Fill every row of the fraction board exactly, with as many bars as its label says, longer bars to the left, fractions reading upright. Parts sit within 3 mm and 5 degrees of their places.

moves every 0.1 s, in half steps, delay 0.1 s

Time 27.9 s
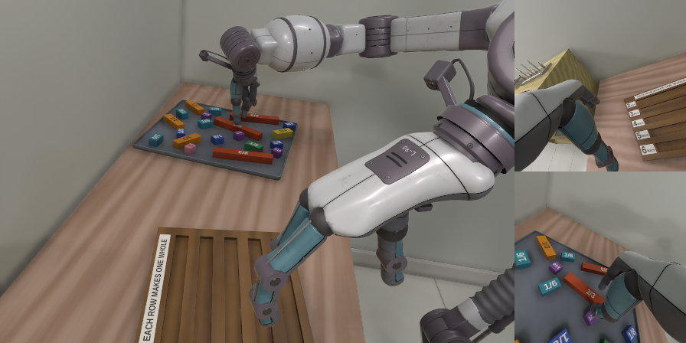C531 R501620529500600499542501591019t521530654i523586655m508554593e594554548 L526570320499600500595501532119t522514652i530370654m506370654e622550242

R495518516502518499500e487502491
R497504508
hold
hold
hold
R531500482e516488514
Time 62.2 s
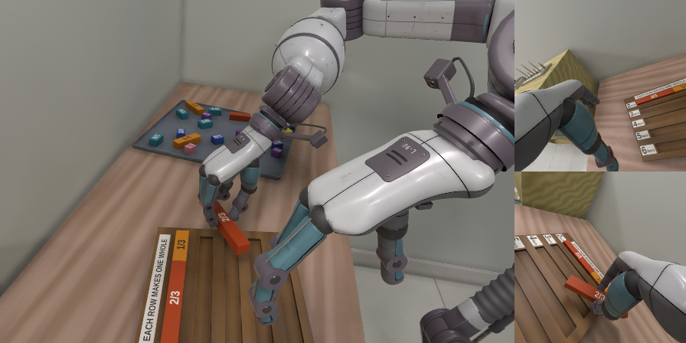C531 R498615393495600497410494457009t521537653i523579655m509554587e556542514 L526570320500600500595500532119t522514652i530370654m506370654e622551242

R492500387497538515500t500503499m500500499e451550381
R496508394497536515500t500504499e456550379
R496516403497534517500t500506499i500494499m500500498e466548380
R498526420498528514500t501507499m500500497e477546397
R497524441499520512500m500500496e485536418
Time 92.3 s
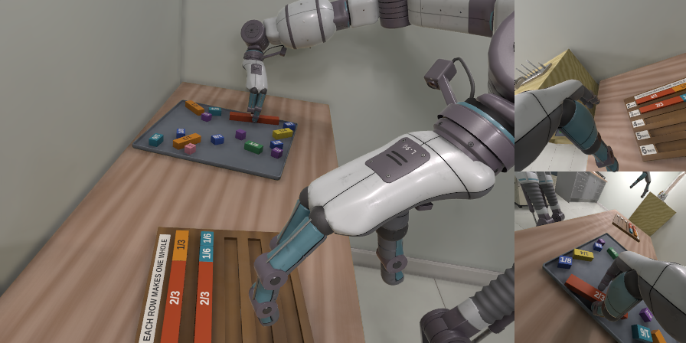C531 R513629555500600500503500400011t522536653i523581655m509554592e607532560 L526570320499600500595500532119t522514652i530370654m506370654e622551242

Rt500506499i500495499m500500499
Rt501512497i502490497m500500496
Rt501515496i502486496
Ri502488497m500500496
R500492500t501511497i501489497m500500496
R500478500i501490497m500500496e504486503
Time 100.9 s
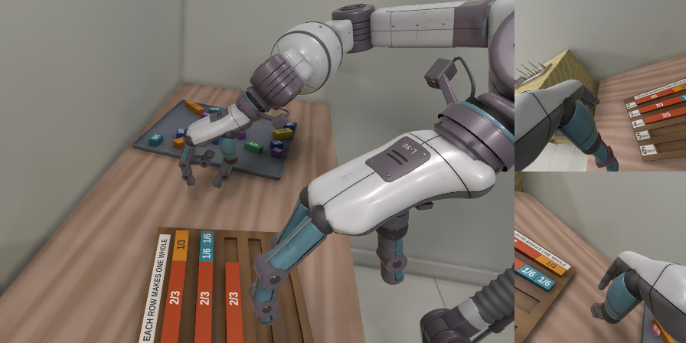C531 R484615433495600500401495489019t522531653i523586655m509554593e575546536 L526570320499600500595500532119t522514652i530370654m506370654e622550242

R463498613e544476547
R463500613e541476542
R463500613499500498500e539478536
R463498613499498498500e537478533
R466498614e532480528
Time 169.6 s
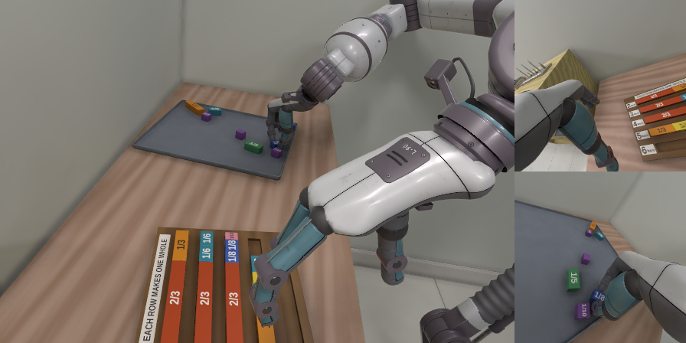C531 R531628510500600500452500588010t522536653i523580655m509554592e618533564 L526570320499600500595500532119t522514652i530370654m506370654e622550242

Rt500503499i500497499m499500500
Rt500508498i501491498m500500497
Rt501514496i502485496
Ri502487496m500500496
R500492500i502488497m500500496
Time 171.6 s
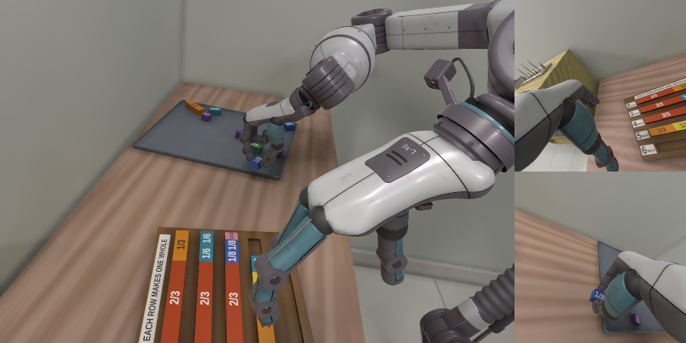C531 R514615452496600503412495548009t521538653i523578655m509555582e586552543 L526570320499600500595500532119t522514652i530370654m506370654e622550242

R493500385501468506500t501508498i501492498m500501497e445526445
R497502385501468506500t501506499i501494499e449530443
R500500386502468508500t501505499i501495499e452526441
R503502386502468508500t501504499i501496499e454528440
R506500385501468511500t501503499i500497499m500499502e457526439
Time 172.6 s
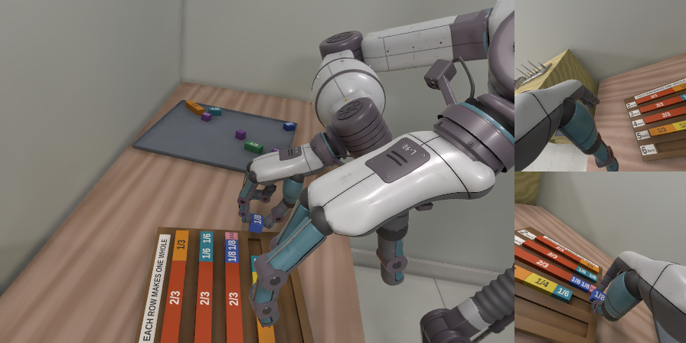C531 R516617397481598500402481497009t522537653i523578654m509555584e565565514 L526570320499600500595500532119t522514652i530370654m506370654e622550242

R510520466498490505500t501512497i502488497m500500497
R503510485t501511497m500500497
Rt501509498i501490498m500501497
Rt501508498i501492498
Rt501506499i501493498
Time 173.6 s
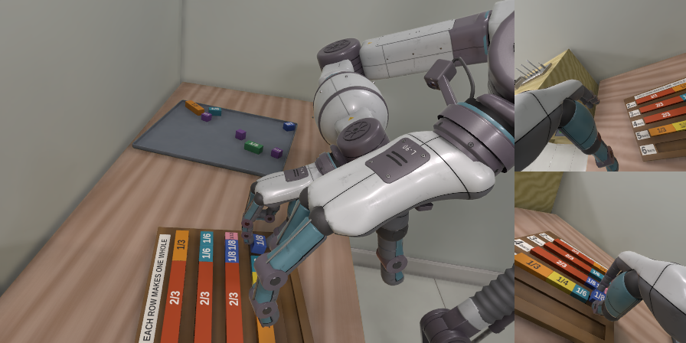C531 R517622393478597498403478492010t522536653i523579655m509555582e565569512 L526570320499600500595500532119t522514652i530370654m506370654e622550242

R500516500t501504499
R499514498
R501508497i500497500m500500502
R505504497
Ri500496499m500500502
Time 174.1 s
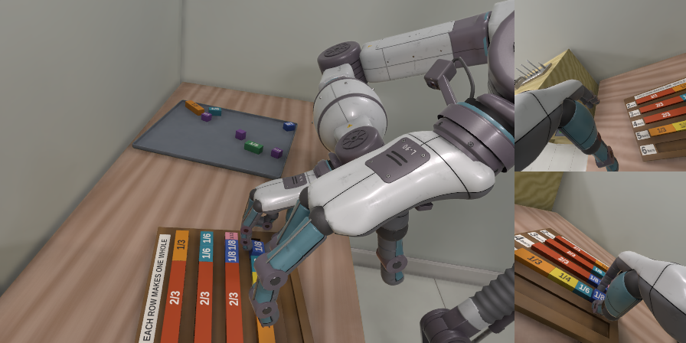C531 R517625392478597498403478492009t522537653i523579655m509555585e566571511 L526570320499600500595500532119t522514652i530370654m506370654e622550242

R502502499500500496500t500502500i500497499m500500502e495492498
R496504497500500487500m500500502
R492504497503500479500t500501500i500498500
R492504497502500477500i500499500m500500499
R492504497503498479500t500499500i500499500
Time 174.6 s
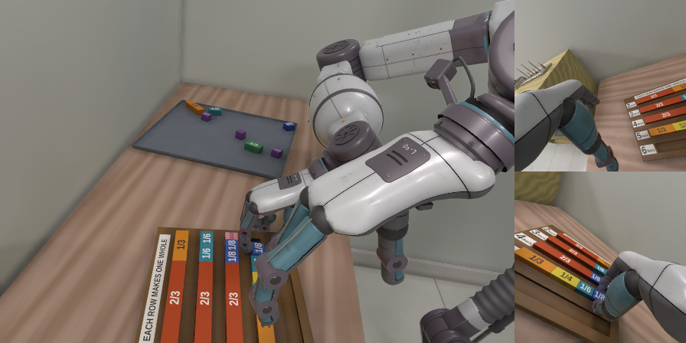C531 R517626392489599499401489492010t521537653i523580656m509554587e564568510 L526570320499600500595500532119t522514652i530370654m506370654e622550242

Ri500500499
R497500499500500496500t501498500
Rt501498500i500501500
Rt501496500i500503500
R498500501500500500500t500497500
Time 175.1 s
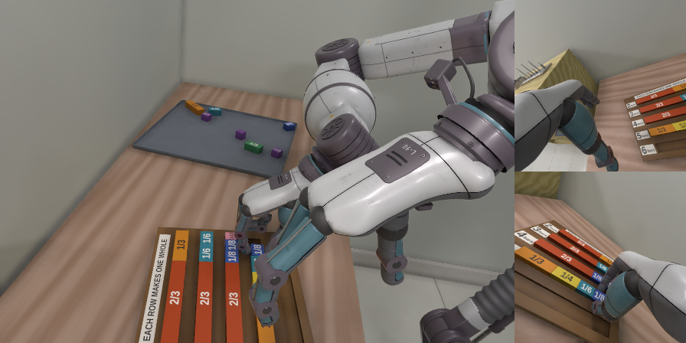C531 R516626392495600499400495492013t522534653i523581655m509554586e563568509 L526570320499600500595500532119t522514652i530370654m506370654e622550242

Ri500503500m500500502
Rm500500503
R500494500
R500480500t499500500m500500502
R500464509500496500500m500500502e496476513
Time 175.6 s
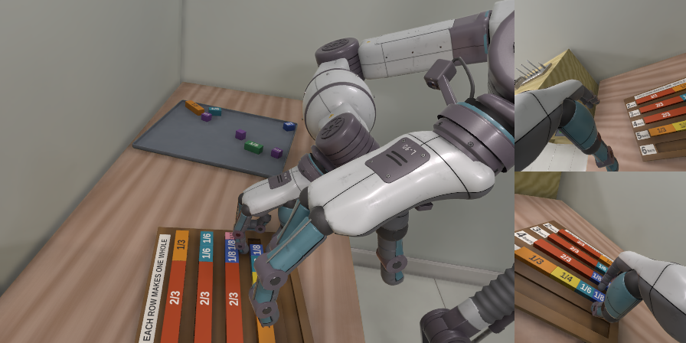C531 R516625392495600499400495492016t522533653i523584655m509554589e563567510 L526570320499600500595500532119t522514652i530370654m506370654e622550242

R501450524500492500500m499500503e501462533
R502452548500484500500t500499500e520452562
R504464570500474500500m500500502e542450586
R504480592500466500500m500500502e564444609
R506494609499460498500e582440622
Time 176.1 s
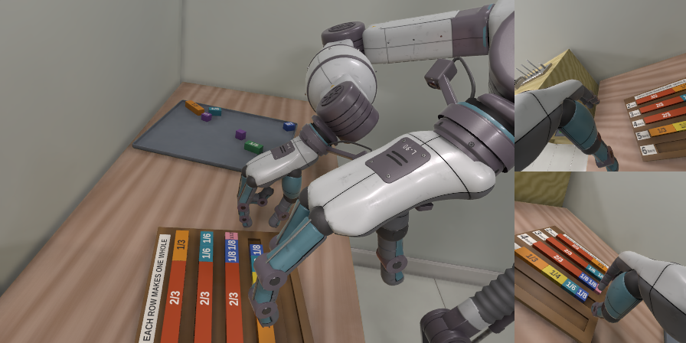C531 R517615405495600499403495475017t521532653i523584655m509554592e569556526 L526570320499600501595500532119t522514652i530370654m506370654e622550242

R506498618499456498500e596434622
R508502622499456498500e602432612
R510498621499456498500e605430599
R512500620499454498500e601432583
R513502617499456498500e594436569
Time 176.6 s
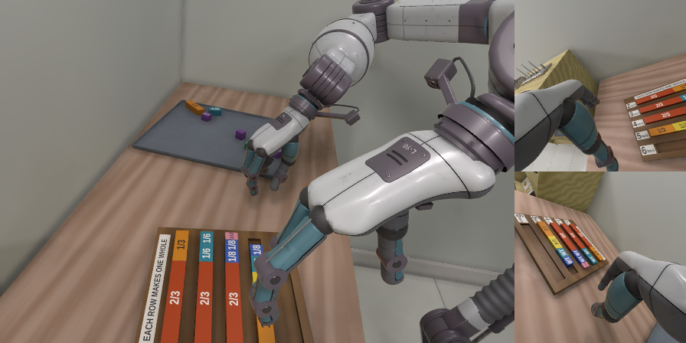C531 R519615434496600498419495441017t521532653i523584655m508554593e593539552 L526570320499600500595501532119t522514652i530370654m506370654e622550242

R511502614499458498500e582438555
R511502609501460497500e572448544
R511500605501460497500e565460534
R513502601500462496500
R513500601499462498500
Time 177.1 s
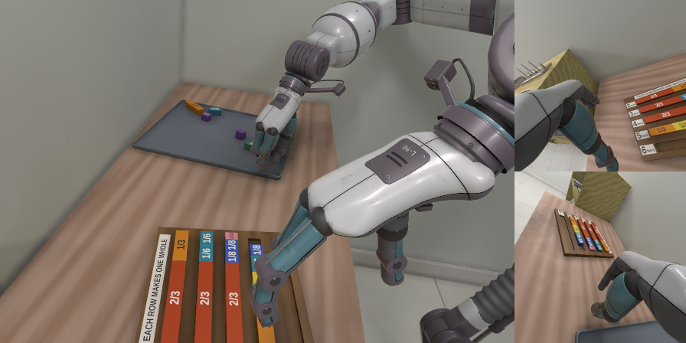C531 R522615460497600497444496417017t521532653i523584655m508554593e611528563 L526570320499600500595501532119t522514652i530370654m506370654e622550242

R515502605501460497500
R518500610501458497500
R520500613501456497500
R522502617501456497500
R522502617501454497500
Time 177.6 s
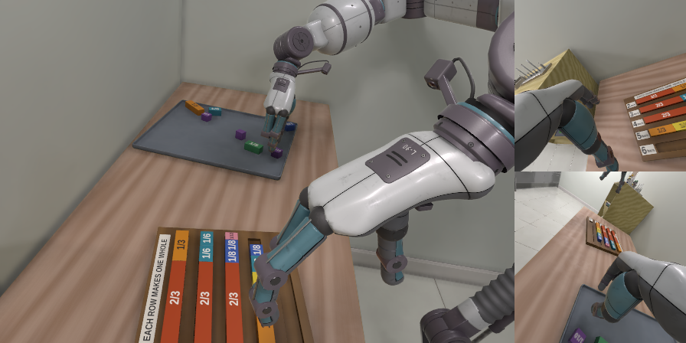C531 R526615487498600497476497403017t521532653i523584655m508554593e622524566 L526570320499600500595500532119t522514652i530370654m506370654e622550242

R522502617503454496500
R523502616503454496500
R526502617504456498500
R528502616504456498500
R530508617504456498500
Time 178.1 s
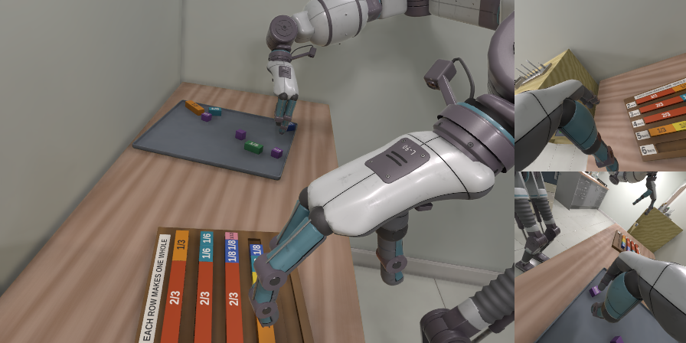C531 R532615516499600498514498401017t521532653i523584655m508554593e626522568 L526570320499600500595500532119t522514652i530370654m506370654e622550242

R530516615505454497500
R529524609505458497500
R524530596505462497500
R521530577504470498500
R517528556504478498500
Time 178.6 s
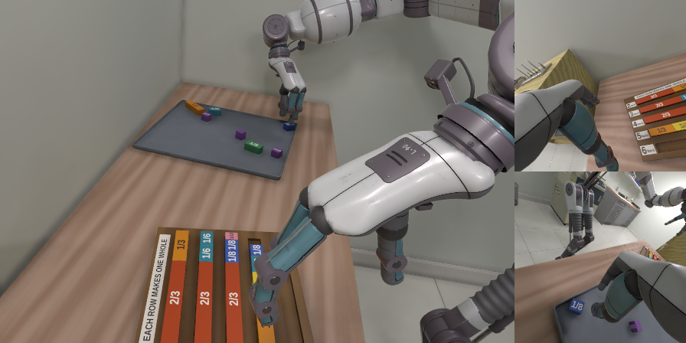C531 R539620541500600499546499411017t521532653i523584655m508554593e624524567 L526570320499600500595500532119t522514652i530370654m506370654e622550242

R510518533504486498500
R505508513
R501502502
hold
hold
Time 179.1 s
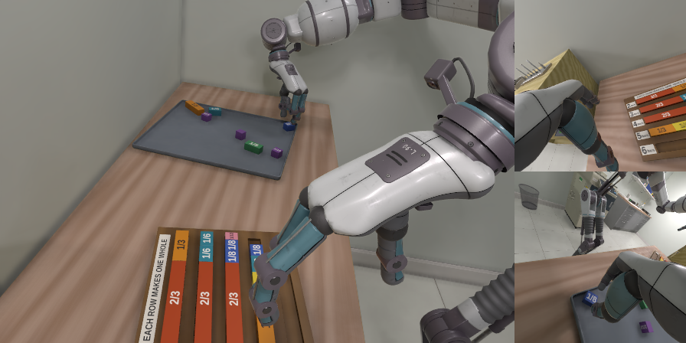C531 R540622545500600500551500414017t521532653i523584655m508554593e623525567 L526570320499600500595500532119t522514652i530370654m506370654e622550242

R500510500
R500522500
R500528500500502500500
R500524500t500502500i500497500
R501516502t500505500i500495500
R500510500t500505500
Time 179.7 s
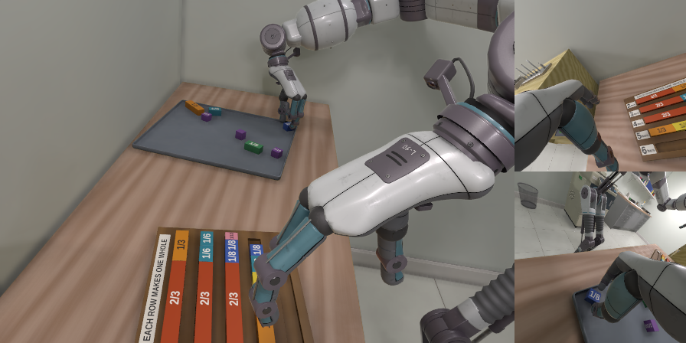C531 R540627545500600500550500414016t521533653i523583655m508554593e622526566 L526570320499600500595500532119t522514652i530370654m506370654e622550242

R500506500t501507498i501492498m500500499
R500504500t500501500i500499500m500501500
Rt500501500i500497500
R500502500t500506499i501493499m500500498
Rt501511497i502488496m500499496
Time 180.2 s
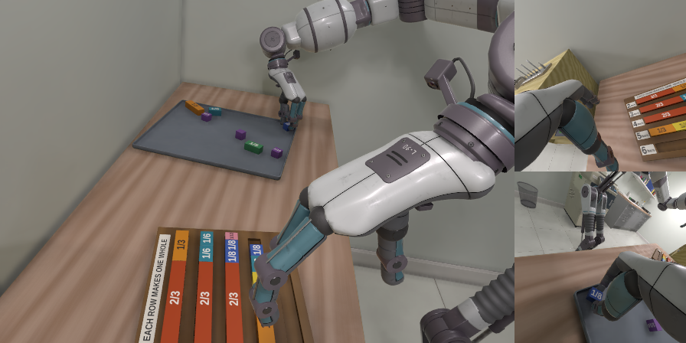C531 R540629545500600500550500414010t522536653i523578655m508555592e622527566 L526570320499600500595500532119t522514652i530370654m506370654e622550242

Rt500508498i501492497
Rt500505499i500495499m500500496
R500492500t500504499i500497499m500500496
R500480500t501506499i501495499m500500496
R496464493500502500500t501504499i501495499m500500496
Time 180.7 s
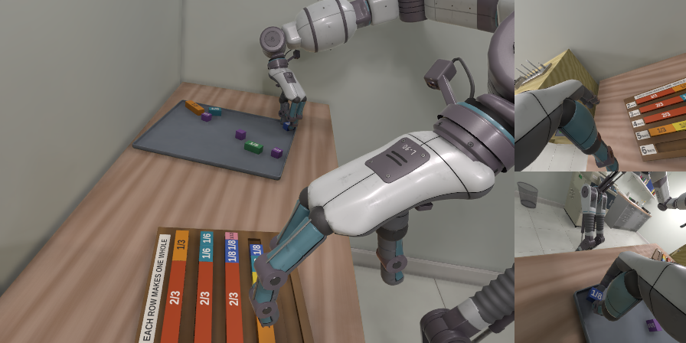C531 R540627545500600500550500414009t521537653i523578655m509554586e622526566 L526570320499600500595500532119t522514652i530370654m506370654e622550242

R489450479500510500500i501496499m500500496
R480446456500518500500t500503499i500496499m500501497
R471452434500528500500t500502499i500497499m500501500
R463468414499536498500m500500502
R460484399497542499500t501504499
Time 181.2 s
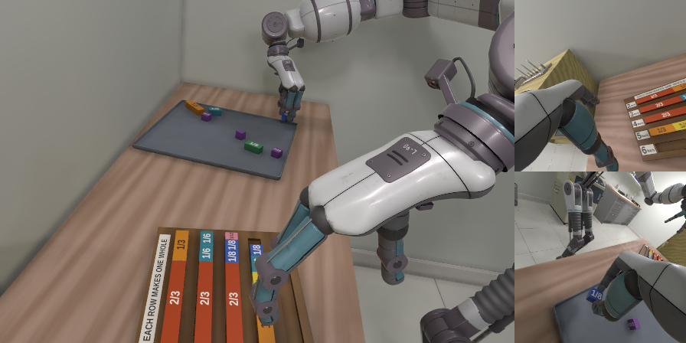C531 R535616533501600501534501406010t521536653i523578655m509555583e624524567 L527570320499600500595500532119t522514652i530370654m506370654e622550242

R457496389498546501500t501508499i501494499m500500499
R458500387496548502500t501510498i501491498m500501497
R461500385496548502500t501510498i501490497
R464502386496548502500t501507499i501492498m500500497
R468502384495548503500t501505499i501494498m500500498
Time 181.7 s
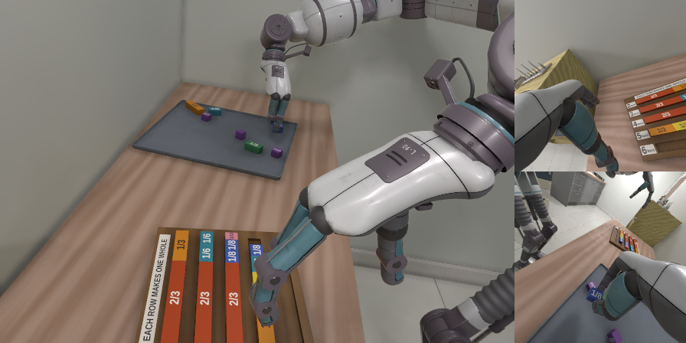C531 R525615505501600500495500400009t521537653i523577655m509556580e621525566 L526570320499600500595500532119t522514652i530370654m506370654e622550242

R470502383495548503500t501504499i501496499m500500499
R471500382495548503500t500503499i500497499m500500501e481504494
R474502383495548503500t500502500i500498500m500499503
R478500387494548505500m500499504
R484502394494544505500t501504499i501496499
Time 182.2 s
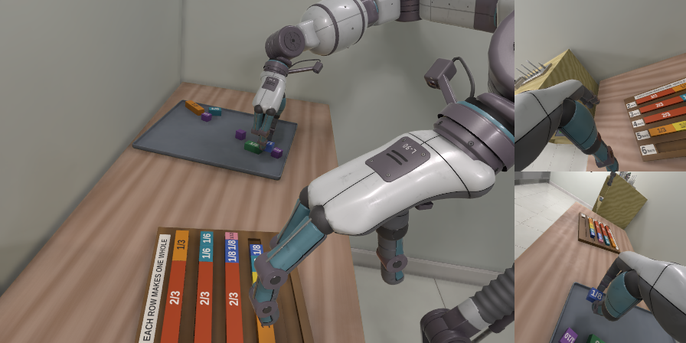C531 R518615477500600496455497411010t521536653i523578655m509554582e616528564 L526570320499600500595500532119t522514652i530370654m506370654e622550242

R487500399494542505500
R487500404496538505500m500500502
R489502404496538506500t500503500i500497500m500500503
R491502403496538506500t500505499i500495499m500500502e461548477
R495502397495540507500m500501500e457568468
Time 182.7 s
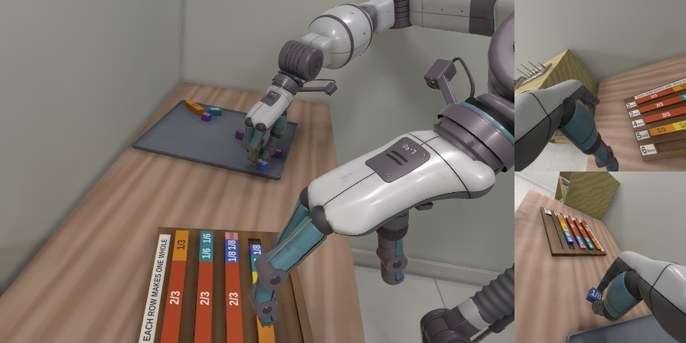C531 R515615452495600494428492431009t522537653i523578655m509554586e607535560 L526570320499600500595500532119t522514652i530370654m506370654e622550242

R496502390495544507500t500503499i500496499m500500499
R496500383496546509500i500497500m500500501
R498500377497548511500t501502500i500498500
R502502376498548510500m500500503
R503506379498548510500e418608392
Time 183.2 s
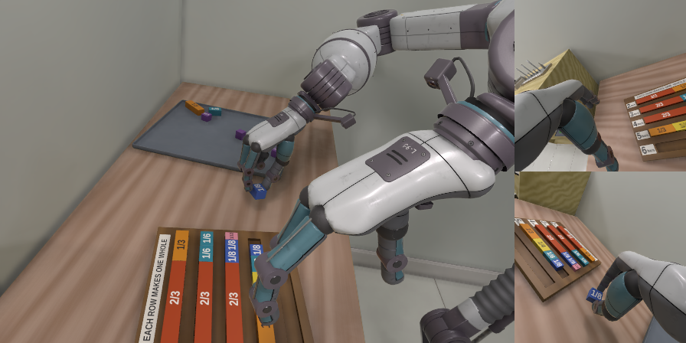C531 R515615424487599493408485463010t522536653i523578656m509554587e591557544 L526570320499600500595500532119t522514652i530370654m506370654e622550242

R504512390498544510500t500502500i500498499m500500503e426600385
R506520407500536509500e440588391
R507526431502528508500m500500502e459574411
R506522454503518505500
R504512478502510504500m500500501
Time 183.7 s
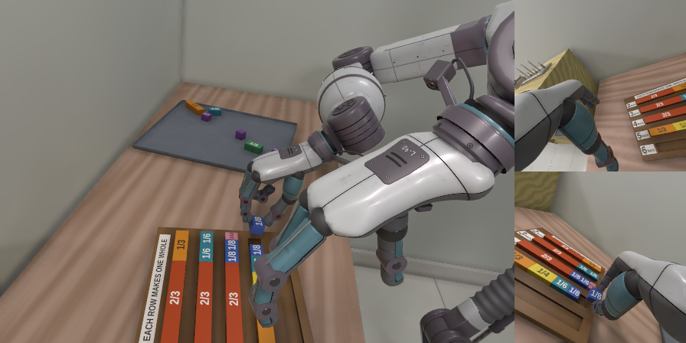C531 R515619403479598497403479491010t522536654i523578655m509554590e578577521 L526570320499600500595500532119t522514652i530370654m506370654e622550242

Rm500500501
hold
R500502500
hold
hold
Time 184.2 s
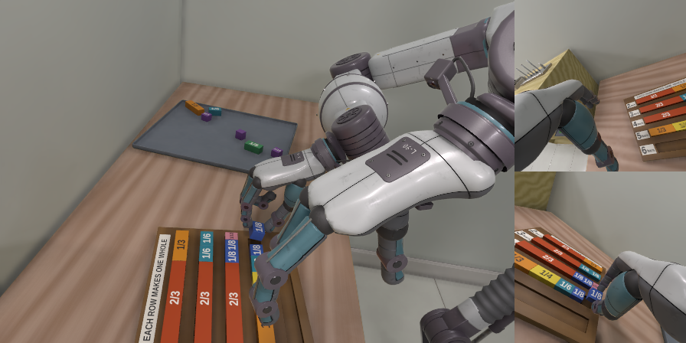C531 R516620402479598498403479492010t522536654i523578655m509554591e577578520 L526570320499600500595500532119t522514652i530370654m506370654e622550242

Rm500500501
R500502500
hold
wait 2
R498508501497500499500
R496516502494500496500
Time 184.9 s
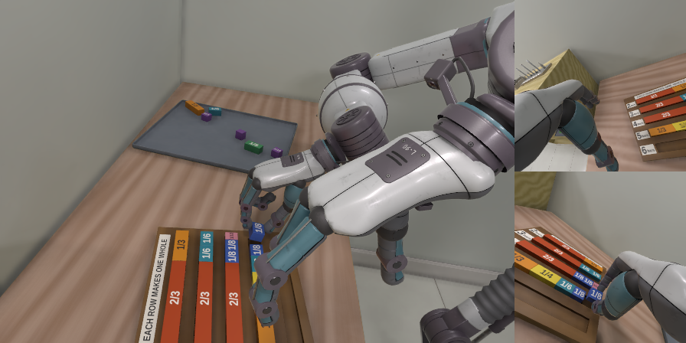C531 R516620402479598498403479492010t522536654i523578655m509554592e578578520 L526570320499600500595500532119t522514652i530370654m506370654e622550242

R497520504
R498514501496500500500
R500508496
R501506493
R501506493
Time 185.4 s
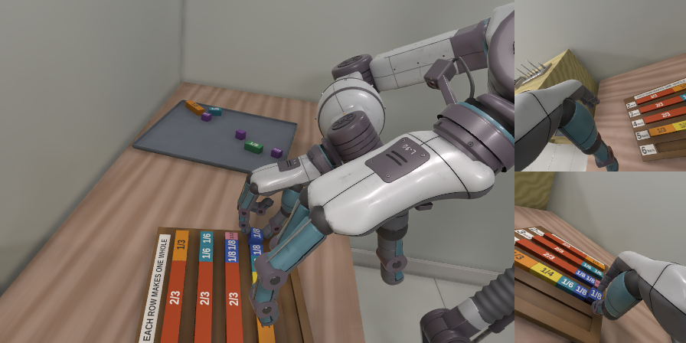C531 R515624402480598494402479493010t522536654i523578655m509554592e579580520 L526570320499600500595500532119t522514652i530370654m506370654e622550242

R501510497
R503508501
R504506500
R504502500501500497500
R502502499502500495500
